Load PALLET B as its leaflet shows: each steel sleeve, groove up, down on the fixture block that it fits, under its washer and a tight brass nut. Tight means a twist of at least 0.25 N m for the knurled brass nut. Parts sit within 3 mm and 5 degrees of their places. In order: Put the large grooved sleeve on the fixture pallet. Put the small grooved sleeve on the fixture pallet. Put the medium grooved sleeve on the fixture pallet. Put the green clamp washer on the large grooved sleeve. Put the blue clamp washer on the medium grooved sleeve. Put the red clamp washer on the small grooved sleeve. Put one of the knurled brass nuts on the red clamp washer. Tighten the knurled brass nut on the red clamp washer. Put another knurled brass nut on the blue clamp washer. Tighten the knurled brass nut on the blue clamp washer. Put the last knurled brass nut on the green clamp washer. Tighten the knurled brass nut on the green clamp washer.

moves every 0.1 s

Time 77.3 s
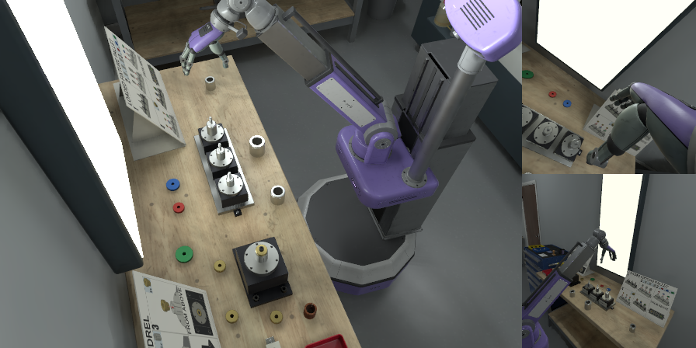C555 R460710488500600500404500474093t515490622i521603619m504605623r487605619l472601598e503678500

R501499501
hold
Ri501500500r500493502l500498501
Ri502500500m501500500r500464501l501481507
R500500500m502500500r501442485l504457503
Rm502500500r503438464l509439482
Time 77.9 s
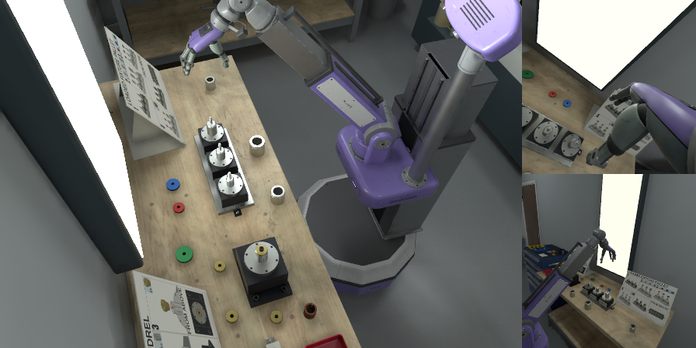C555 R460710488500600500404500474093t515490622i523603619m505605623r487572621l473582605e503678500

Ri501500500r504460461l509451468
Rr503483471l507473470
Rr501496487
hold
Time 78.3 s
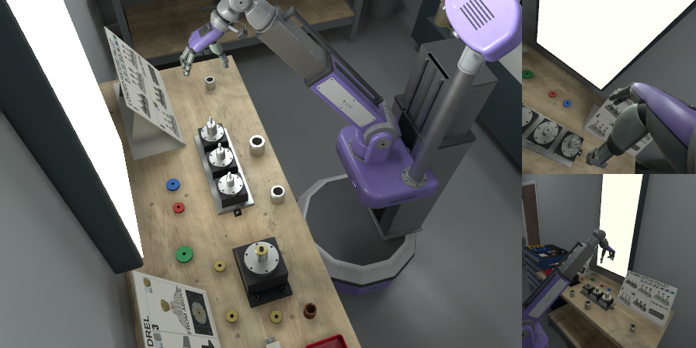C555 R460710488500600500404500474093t515490622i524603619m506605623r491532581l481533574e503678500

R501498501r500500498l501500498
R501494501r500500498l501500498e500495500
R500489501e499490500
R500484501e499485500
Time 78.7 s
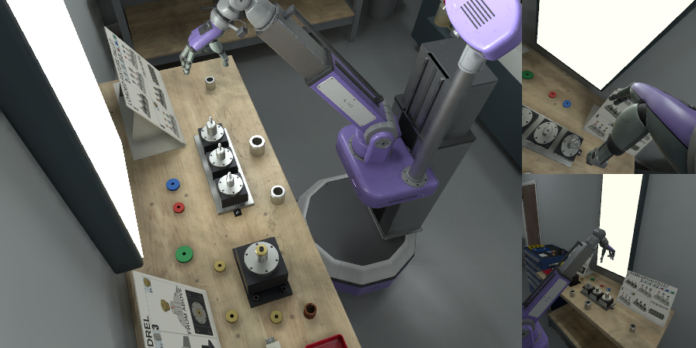C555 R460708488500600500404500474093t515490622i524603619m506605623r491532578l481532571e503676500

R500480501e499481500
R501476501e500477500
R501471501e500472500
R501470500e500471500
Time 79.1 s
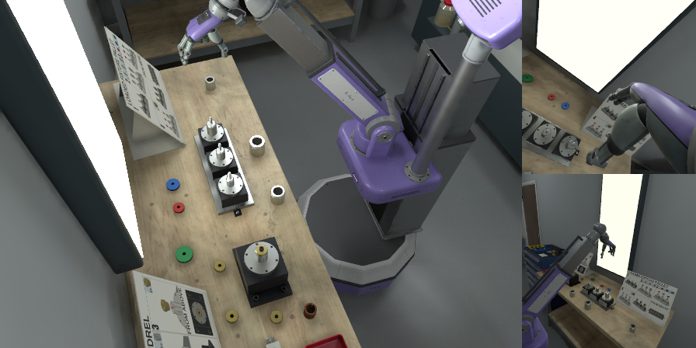C555 R460699488500600500404500474093t515490622i524603619m506605623r491532578l481532571e503667500

R501472500e500473500
R500475500e499476499
R500478501e500478500
R500477501e500477500
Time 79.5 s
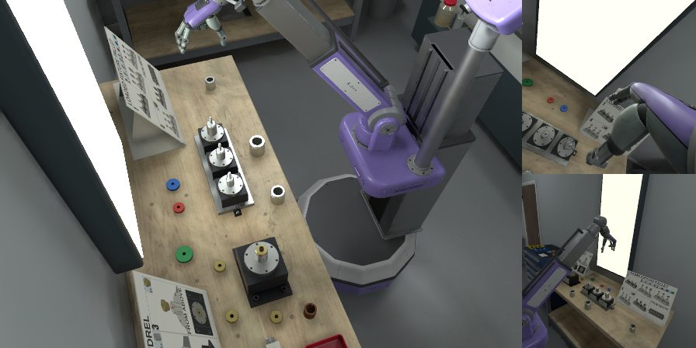C555 R460689488500600500404500474093t515490622i524603619m506605623r491532578l481532571e503657500

R501476501e500477500
R501474501e500475500
R501474501e500475500
R501474501e500475500
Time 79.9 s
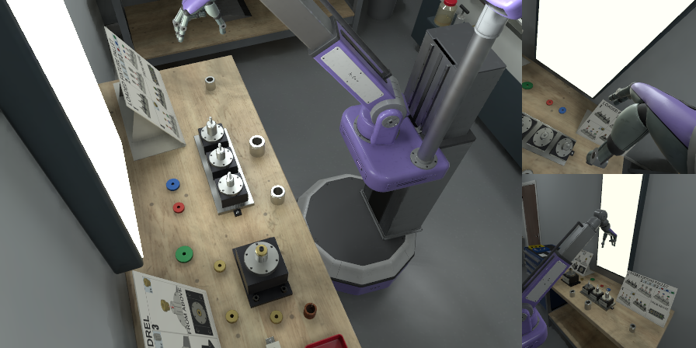C555 R460679488500600500404500474093t515490622i524603619m506605623r491532578l481532571e503648500

R500477501e500477500
R500476501e500476499
R500474501e499475499
R501474500e500475500
